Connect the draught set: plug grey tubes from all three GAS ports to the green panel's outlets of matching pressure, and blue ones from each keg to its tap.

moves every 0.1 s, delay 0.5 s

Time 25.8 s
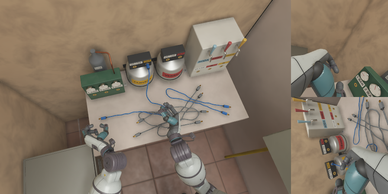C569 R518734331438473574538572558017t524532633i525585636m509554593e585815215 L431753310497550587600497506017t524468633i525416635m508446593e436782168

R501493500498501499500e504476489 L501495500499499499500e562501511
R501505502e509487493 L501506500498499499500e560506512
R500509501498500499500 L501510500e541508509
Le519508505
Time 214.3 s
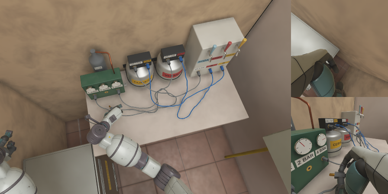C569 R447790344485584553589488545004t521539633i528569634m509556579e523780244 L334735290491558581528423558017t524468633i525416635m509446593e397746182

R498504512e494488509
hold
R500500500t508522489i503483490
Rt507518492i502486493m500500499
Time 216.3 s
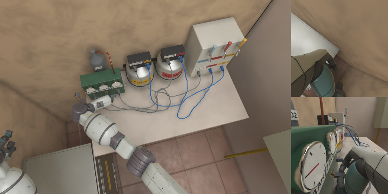C569 R437796368509581558598483509004t522539633i527570634m509556578e492745263 L334735290491558581528423558017t524468633i525416635m509446593e397746182

R496498510
R496499510501501501500
R495498511
R496499511500501500500t505522489
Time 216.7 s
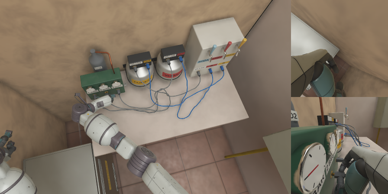C569 R437796368508581558598483510004t522539633i527570634m509556578e493746263 L334735290491558581528423558017t524468633i525416635m509446593e397746182

R497500508
hold
hold
hold
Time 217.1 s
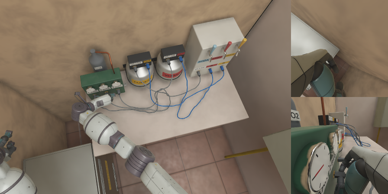C569 R436796370508581559598484509003t522540633i527571634m509556578e490742263 L334735289491558581528423558017t524468633i525416635m509446593e397746182

R499500504500498500500t503511495i502489495
R501500500499497500500t501500500i500499500
R502500498t500499500i500501500
R501501498499498500500
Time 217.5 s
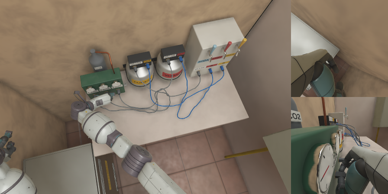C569 R436795371509580559598484507003t520540632i527571634m509556578e487738264 L334735289491558581528423558017t524468633i525416635m509446593e397746182

R501501497t500500499
R500500497i500501500e505504502
Rt499496500i499505500m500500501e503501502
R499499500t501493501i498510500m500499506
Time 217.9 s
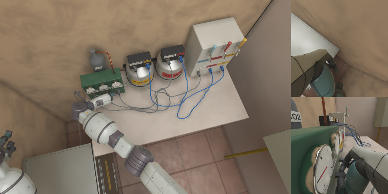C569 R436795371507581559598484509005t520539633i527571634m509556578e490741264 L334735290491558581528423558017t524468633i525416635m509446593e397746182

Rt503494500m500497509
Rt503499500i499505501m500498509
R499500499t503503500m500500509
Ri500499501m499501507
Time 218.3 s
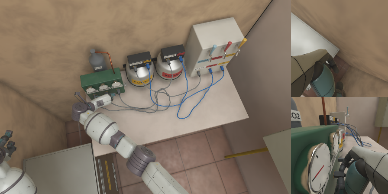C569 R436796370507581559598484511007t521538632i527573634m509556578e492744264 L334735290491558581528423558017t524468633i525416635m509446593e397746182

Ri500499500m499501506
Rm499501505
R501500501
R502495495m500501504
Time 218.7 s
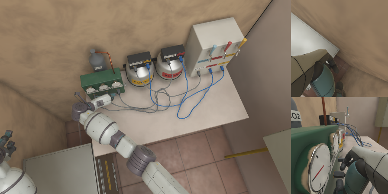C569 R436796370507581558598484511016t523532633i526583635m509554587e492744264 L334735290491558581528423558017t524468633i525416635m509446593e397746182

R503486484
R505481475502497501500
R507479471504493502500m500500498
R510481470505490502500
R511483469506487503500
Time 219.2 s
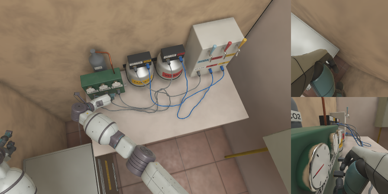C569 R436795370507581558598484511013t524535633i526582635m508554593e492744264 L334735290491558581528423558017t524468633i525416635m509446593e397746182

R512484468507484504500m500500499e555536494
R513487467508483504500e558532495
R514487468508483504500e557527495
R515488467508483504500e555523493
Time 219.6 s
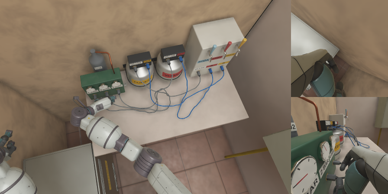C569 R437789361503580560598485515013t524535633i526582635m508555595e503756261 L334735290491558581528423558017t524468633i525416635m509446593e397746182

R515488467507484504500e553518493
R513489470506487504500e545513494
R510492477505490503500
R506496487
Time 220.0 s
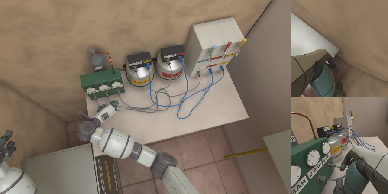C569 R440782348486573566593487534013t524535633i526582635m508555593e524771258 L334735290491558581528423558017t524468633i525416635m509446593e397746182

hold
hold
hold
hold
